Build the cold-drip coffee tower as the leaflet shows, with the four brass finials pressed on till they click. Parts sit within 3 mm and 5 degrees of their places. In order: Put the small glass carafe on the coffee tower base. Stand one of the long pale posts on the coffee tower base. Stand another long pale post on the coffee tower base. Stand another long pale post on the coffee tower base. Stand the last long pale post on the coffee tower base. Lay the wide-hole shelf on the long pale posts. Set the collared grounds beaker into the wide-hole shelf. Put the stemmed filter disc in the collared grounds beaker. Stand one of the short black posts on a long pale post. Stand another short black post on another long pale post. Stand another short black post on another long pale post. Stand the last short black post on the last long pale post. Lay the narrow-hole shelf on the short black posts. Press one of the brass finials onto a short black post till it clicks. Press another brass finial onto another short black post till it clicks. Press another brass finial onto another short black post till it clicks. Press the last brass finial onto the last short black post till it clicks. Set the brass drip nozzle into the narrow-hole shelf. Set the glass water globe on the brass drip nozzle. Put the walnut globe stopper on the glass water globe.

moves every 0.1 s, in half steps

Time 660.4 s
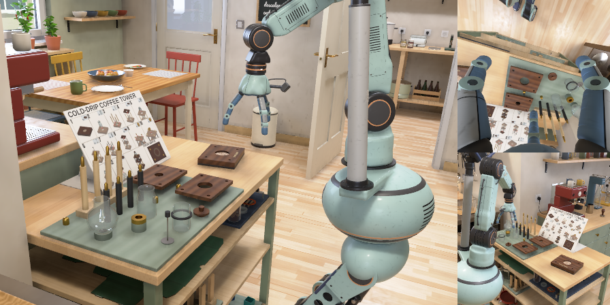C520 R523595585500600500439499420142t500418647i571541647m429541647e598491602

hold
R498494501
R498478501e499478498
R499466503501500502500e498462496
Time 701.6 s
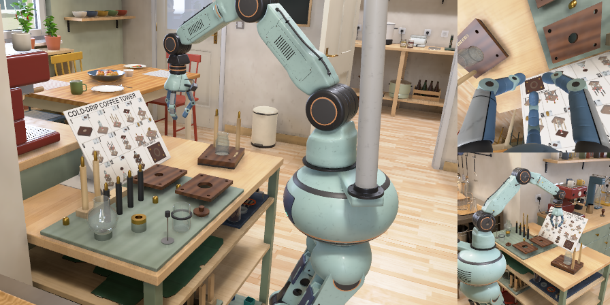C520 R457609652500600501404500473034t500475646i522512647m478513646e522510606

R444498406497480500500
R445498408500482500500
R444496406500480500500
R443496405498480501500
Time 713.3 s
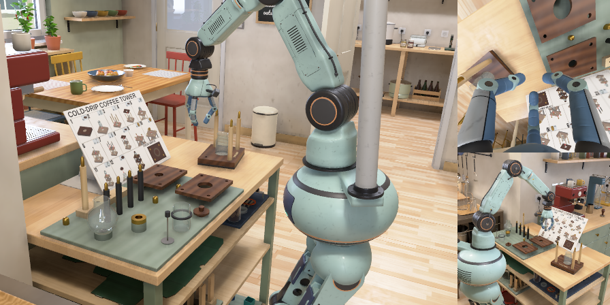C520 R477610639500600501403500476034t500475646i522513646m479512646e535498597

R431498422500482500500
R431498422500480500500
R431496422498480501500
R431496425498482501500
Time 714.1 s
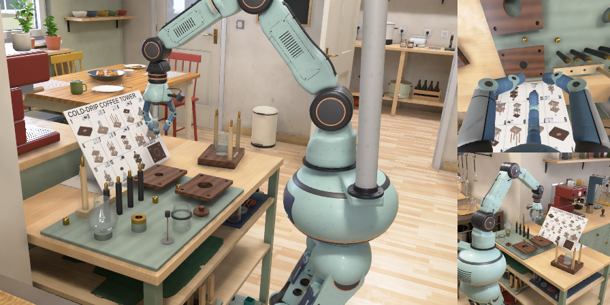C520 R446609605500600500414500449034t500475646i522513646m479512646e520504585

R429498423498482501500
R428498422500480500500
R431498422500480500500
R431498422498480501500
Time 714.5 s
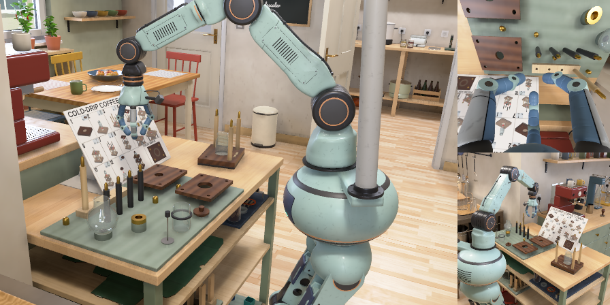C520 R431608588501600501422501438034t500475646i522513646m479512646e511512579

R431496422498482501500
R428496422498482501500
R429498423498480501500
R432498426498482501500
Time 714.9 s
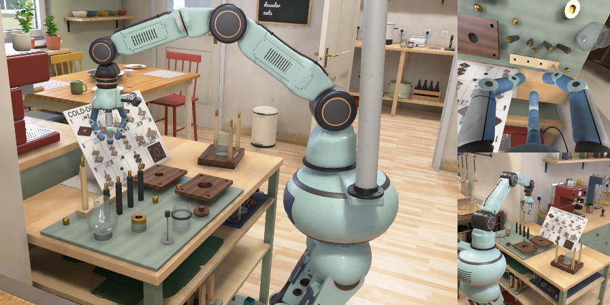C520 R416607571501600500432500427034t500475646i522513646m479512646e501524572

R436498431498484501500
R444500438501484502500
R455506451501488502500
R468512467498492501500
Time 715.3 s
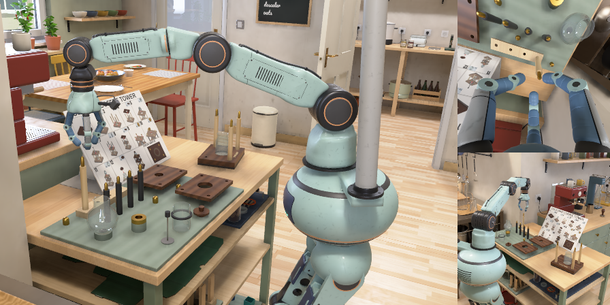C520 R404607557500600501440501420034t500475646i522513646m479512646e491544565

R485516484
R495518497
R498510501
R500506500
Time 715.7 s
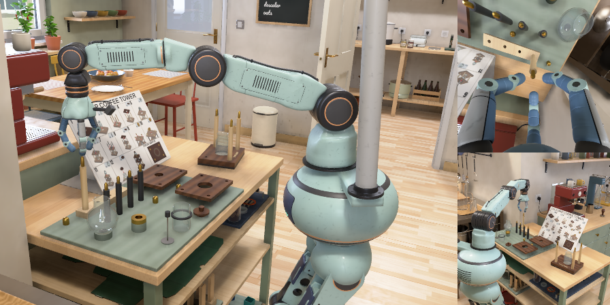C520 R402611555500600500442500419034t500475646i522513646m479512646e489551564

hold
hold
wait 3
R500500503
hold
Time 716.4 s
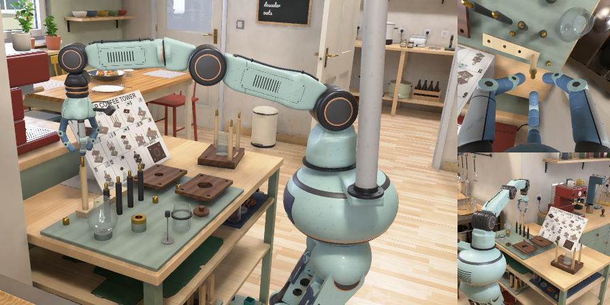C520 R402611555500600500442500419034t500475646i522513646m479512646e489550564

hold
hold
R501518502
R504540505
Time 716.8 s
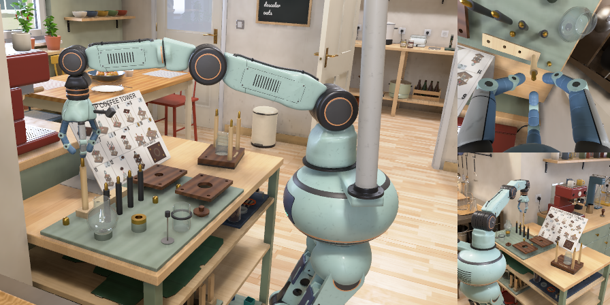C520 R402614556500600500442500419034t500475646i522513646m479512646e489549564

R501556504
R500562503
R500560500
R500548500
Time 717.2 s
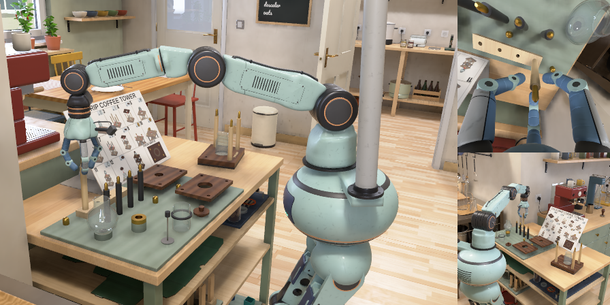C520 R403626556500600500442500419034t500475646i522513646m479512646e488551564

R500534500
R500522500
R500512500
hold
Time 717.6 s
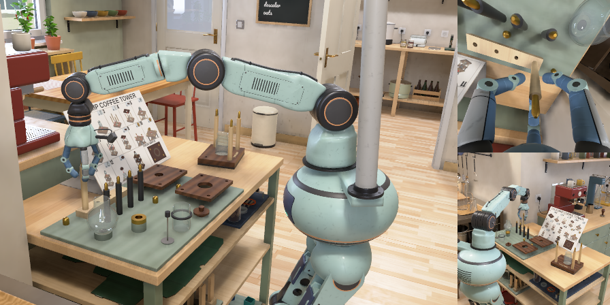C520 R403631556500600500442500419034t500475646i522513646m479512646e488553564

hold
hold
Rt500510500i490494500m509495500
hold
Rt500511500i490494500m510494500
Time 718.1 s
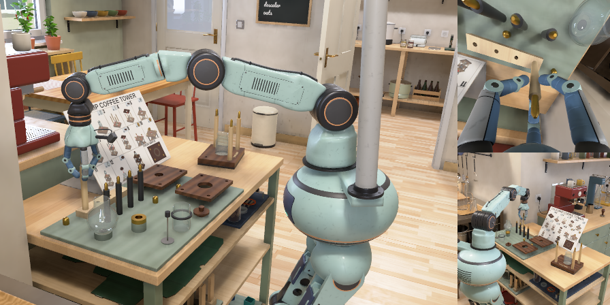C520 R403631556500600500442500419017t500484646i514508647m485509646e488553564

Rt500503499i495497498m505497498
Rt500510494i485491490m514492491
Rt500519488i474485480m525486481
R500490500t500523486i471484476m529484477
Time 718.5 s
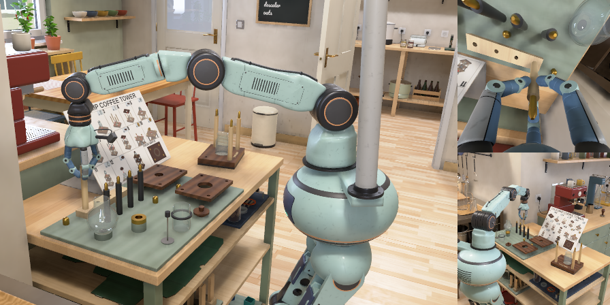C520 R403630556500600500442500419012t500486645i512506645m488507645e488553564

R500470500t500523486i471484476m529484477
R509454514500502500500
R525448537500506500500
R542458561500512500500
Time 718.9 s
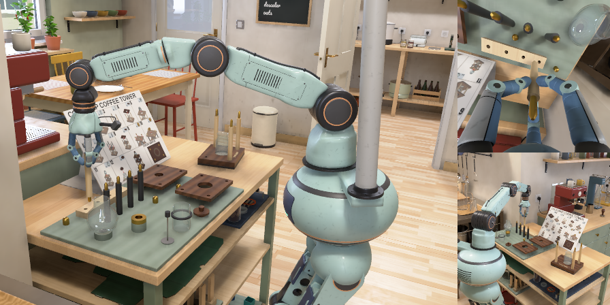C520 R406621561500600500439499421011t500487645i512506645m488507645e491544566

R553478578500516500500
R558490587502518499500
R561492590502518499500
R561492587499518498500
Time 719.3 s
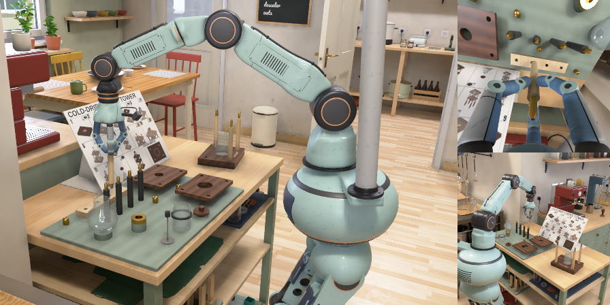C520 R418619580500600500429500430011t500487645i512506645m488507645e499527575

R561494590499520498500
R561494590502520499500
R558494587502518499500
R559494588502518499500
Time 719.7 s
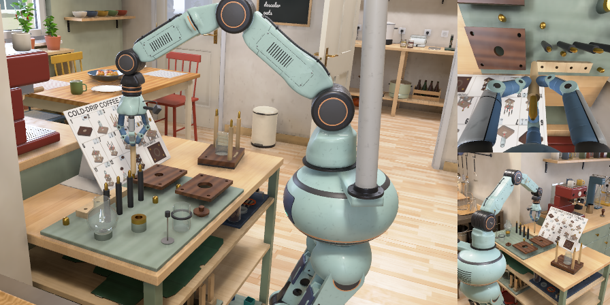C520 R431618600500600500419499441011t500487645i512506645m488507645e507517584

R561496590502518499500
R559498588500518500500
R558500587500518500500
R558500587502518499500
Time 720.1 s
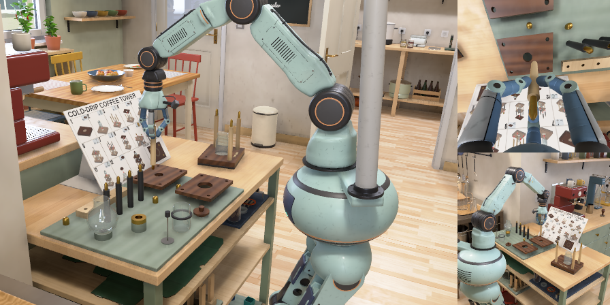C520 R444617619499600500412499452011t500487645i512506645m488507645e515511592

R559500588500520497500
R558498590502520499500
R558500590502518499500
R559502588500518500500
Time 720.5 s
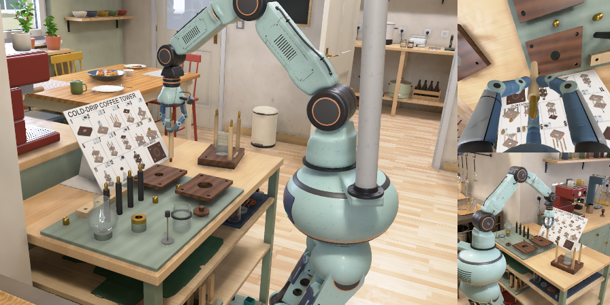C520 R457617639500600500406500465011t500487645i512506645m488507645e520509600

R559504588500518500500
R559506588502518499500
R558506587502520499500
R559506588502520499500
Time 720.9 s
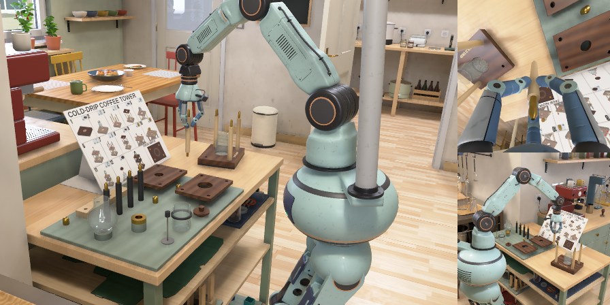C520 R470619659500600500402500480011t500487645i512506645m488507645e525509609

R558504587500518500500
R556504584500516500500
R551506577502516499500
R542510564502514499500
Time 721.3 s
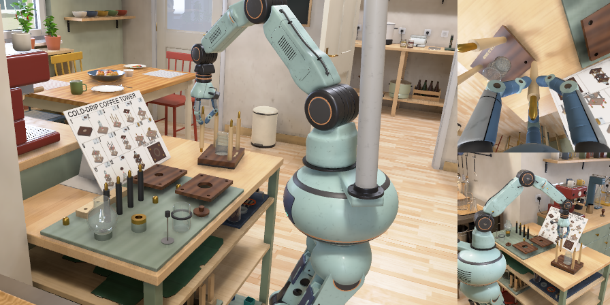C520 R482620676500600500400500492011t500487645i512506645m488507645e530512618

R530518546502510499500
R517524524
R506520511
R501514502
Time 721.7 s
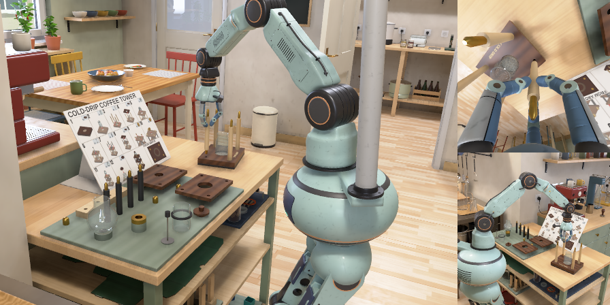C520 R485624681500600500400500495011t500487645i512506645m488507645e530515623

R499508498
Rt500522486i471485477m529485477
R500500500
hold
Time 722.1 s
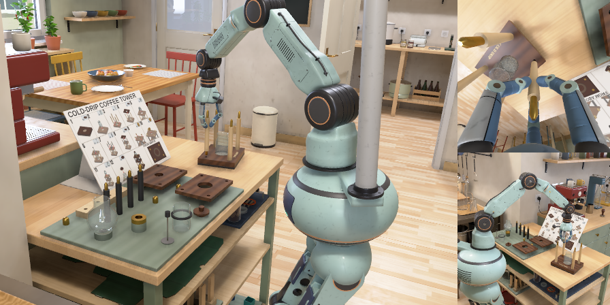C520 R485625681500600500400500495011t500487644i512507645m488507645e530515623

R500500500500502500500
hold
hold
R500506500
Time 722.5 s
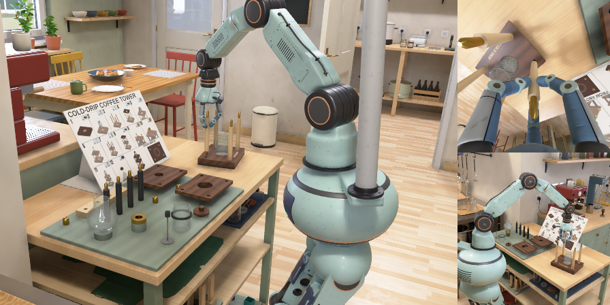C520 R485625681500600500400500496011t500487644i512507645m488507645e530515623

R499510498
R499512498
R500514500
R502516499
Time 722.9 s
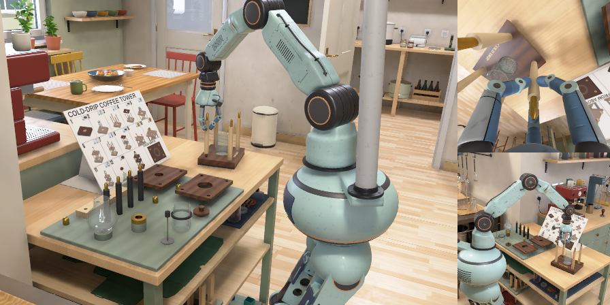C520 R485628681500600500400500496011t500487644i512507645m488507645e529516624

R502518499
R500516500
R500514500
hold
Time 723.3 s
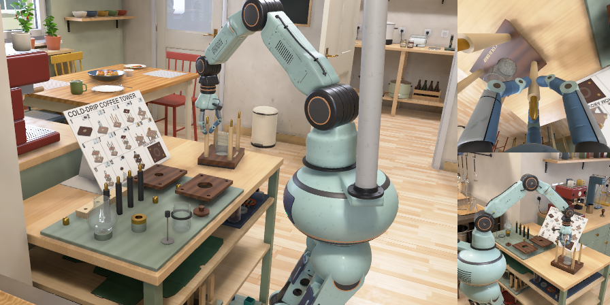C520 R485632681500600500400500496011t500487644i512507645m488507645e528518625

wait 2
R500500500t500512494i484492490m516491490
Rt500501500i499500500m501500500
Rt500498500i502501500m498501500
Rt500496500i503502500m497502500
Rt500489500i510506500m491505500
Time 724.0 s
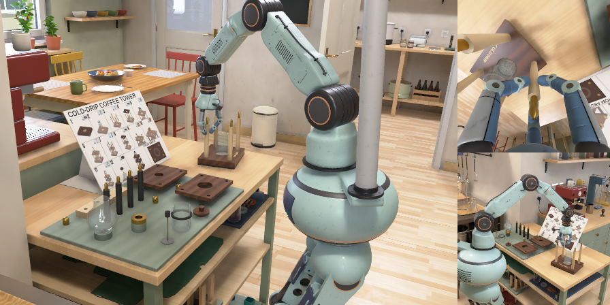C520 R485631681500600500400500496017t500484645i514508646m485509646e528518625

Rt500475501i522513500m479512500
Rt500469502i528516501m472516501
Rt500476501
Rm488507500
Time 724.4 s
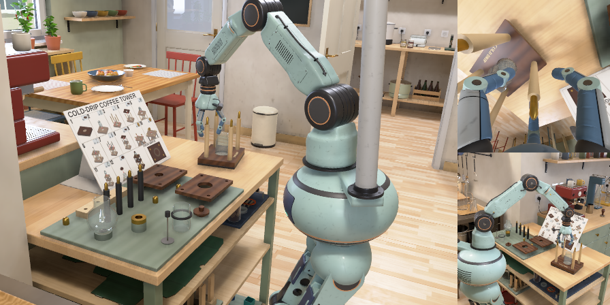C520 R485632681500600500400500496076t500453647i540523647m460523647e528518625

hold
hold
hold
R499492496
R498478488500502500500
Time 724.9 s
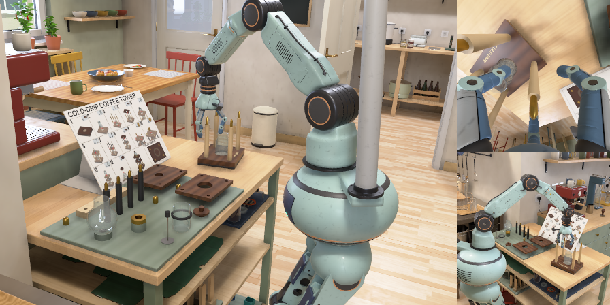C520 R485631680500600500400500496085t500449647i544525647m456525646e528518625

R496478464500506500500
R493494428500512500500
R488510404500518500500
R488518396500520500500
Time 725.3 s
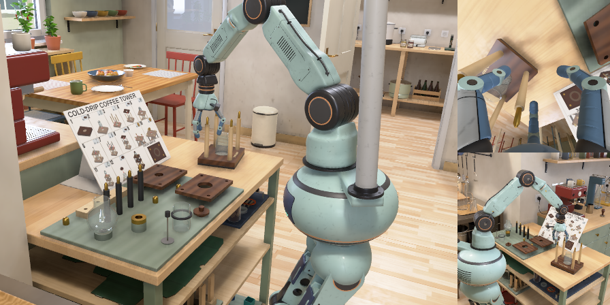C520 R483629667500600500400500504085t500449647i544525647m456525646e528511617

R486524395498520501500
R486526395498518501500
R488526396500518500500
R488528394499520498500
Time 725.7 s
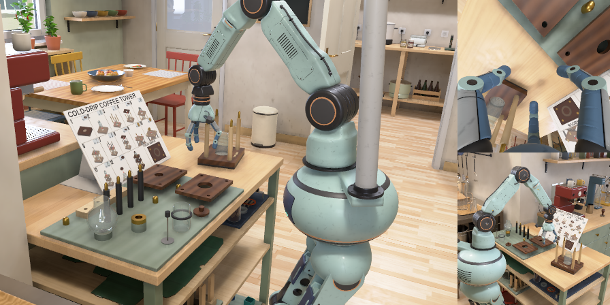C520 R480635644500600501402500519085t500449647i544525647m456525646e526507606

R488526394498520501500
R488526396498520501500
R489526401498518501500
R489524408497516500500
